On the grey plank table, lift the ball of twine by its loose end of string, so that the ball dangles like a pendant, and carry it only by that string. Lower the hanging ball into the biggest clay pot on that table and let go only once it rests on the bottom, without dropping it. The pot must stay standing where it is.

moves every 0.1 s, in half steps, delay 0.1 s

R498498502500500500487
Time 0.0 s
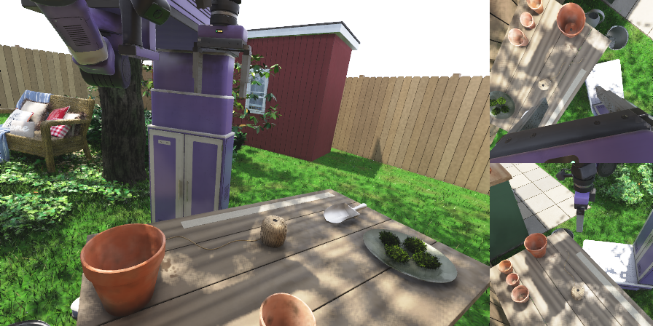C517 R485505403500600500404500526110e411457366

R496510499500496500500
R491532495500488500483
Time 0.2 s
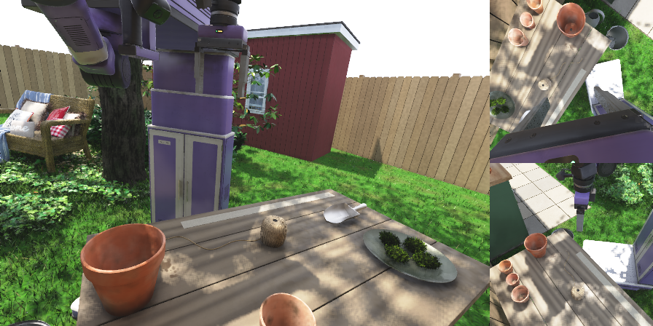C517 R485505403500600500403500526097e411457366

R485558490500480500500
R478582483500472500488
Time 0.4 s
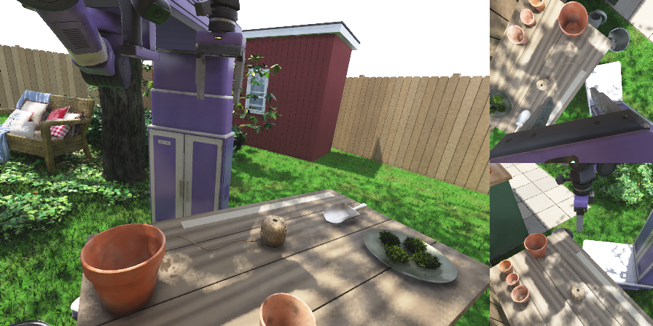C517 R484510402500600500402500520085e410459364

R475594479500468500500
R475596481500466498487
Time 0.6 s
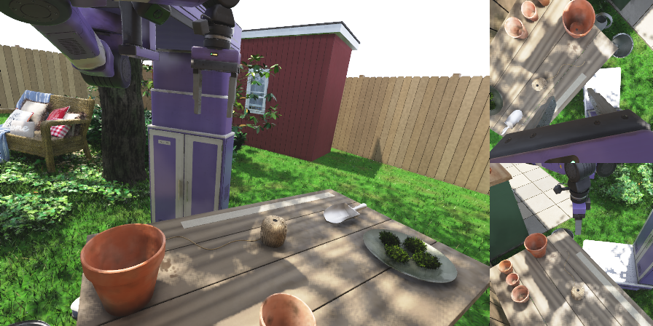C517 R481521400499600500400499509073e408466362

R475596481500468498500e469566482
R475596481500468500488e470562486
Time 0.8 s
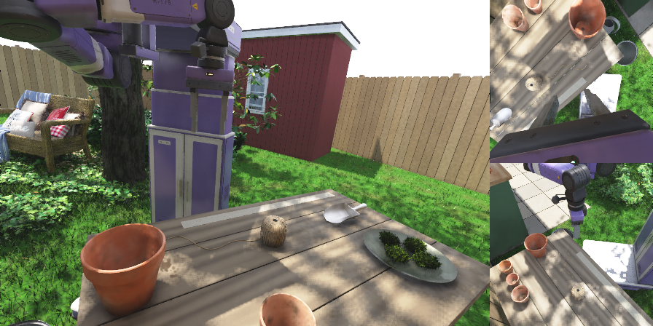C517 R479532398500600500400500496060e405475359

R478596483500466500500e472562489
R478598483500466500488
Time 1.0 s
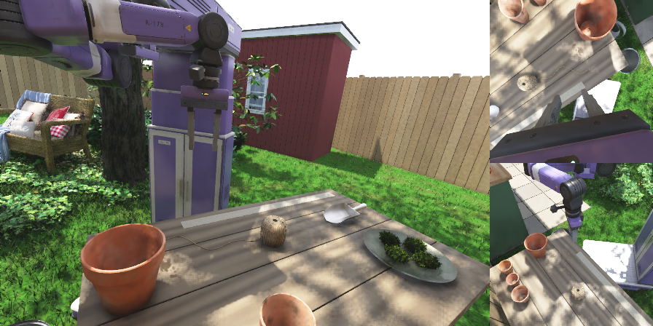C517 R476543396500600500401500483048e402482357

R480598482498468500500
R482598486500468498500
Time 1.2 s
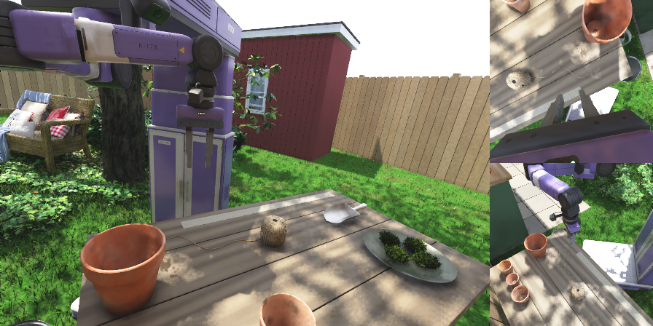C517 R474554393500600500404500470036e399489356

R484598488500468498500e474554499
R485598490500468500500
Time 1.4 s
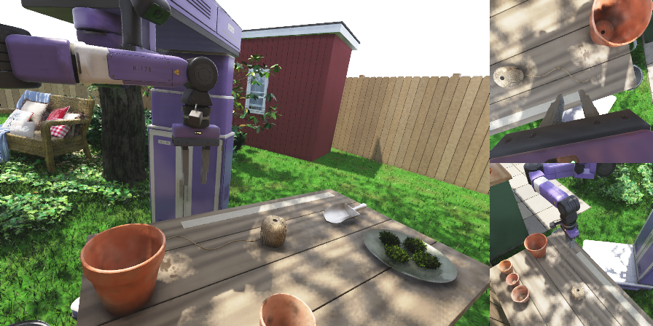C517 R472565392500600501409500459036e396497356

R487598492498466500500
R489600491498466498500
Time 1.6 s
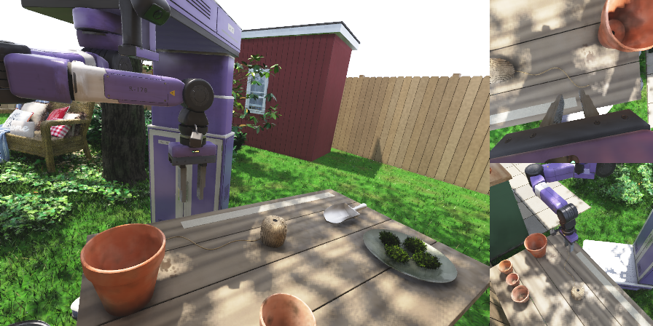C517 R471577391500600501415500447036e393502356

R493590495500468498500e491542507
R496576499500468500500
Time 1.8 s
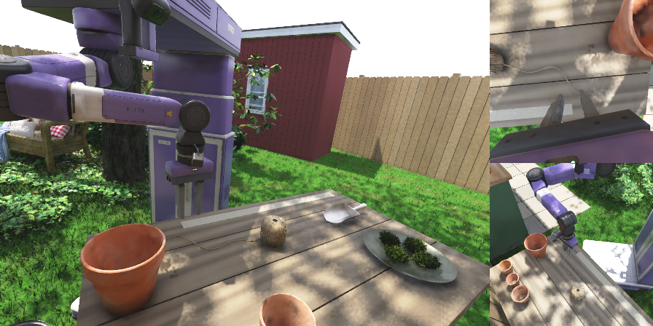C517 R470588390500600500422500437036e392509357

R496558499500472500500
R498542500500478498500
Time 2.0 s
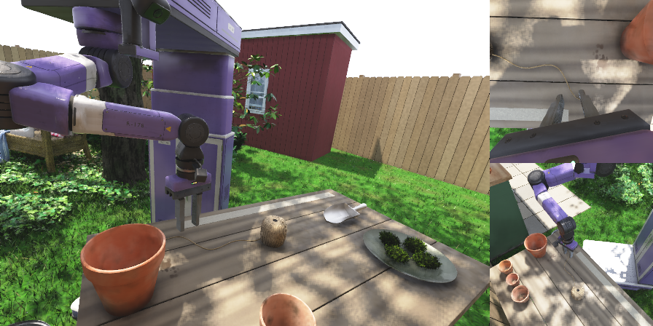C517 R470596389500600501431500428036e392512358

R500522500498486498500
R498506502
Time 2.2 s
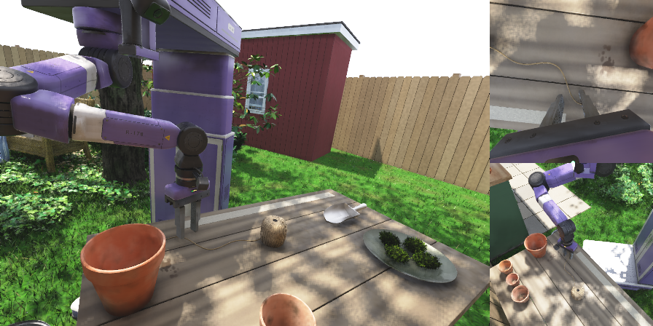C517 R469600389500600501436500423036e392515358

R498498502500500500500
hold
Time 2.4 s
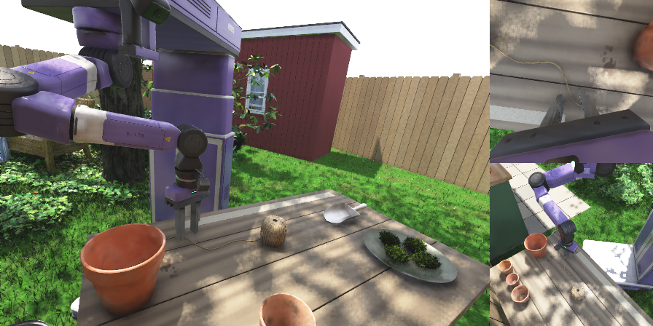C517 R469601389500600500437500422036e392515358

hold
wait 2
R498494502
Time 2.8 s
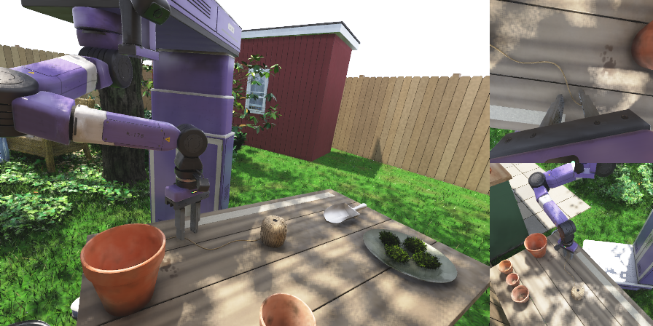C517 R469601389500600500437500422036e392516358

hold
hold
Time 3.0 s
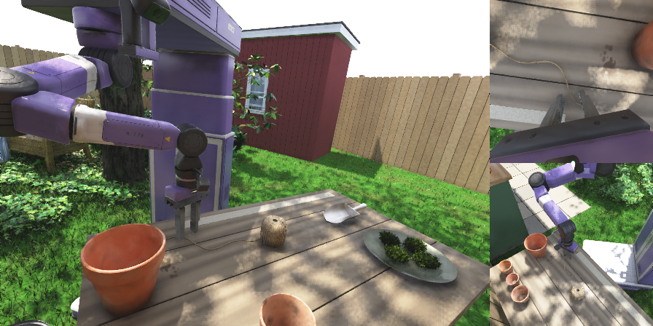C517 R469600390500600500437500422036e392515358

hold
R500500500
R500506500
R500508502
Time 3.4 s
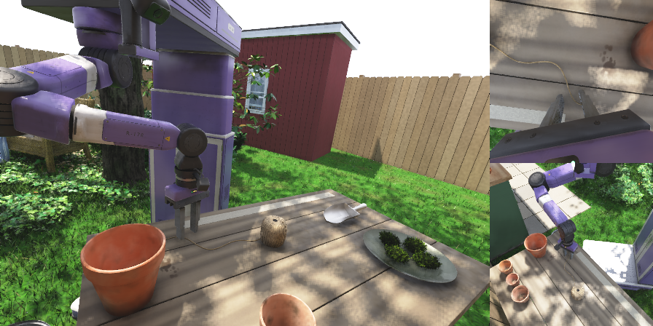C517 R469601389500600500437500422036e392515358

R500508502
R500508502
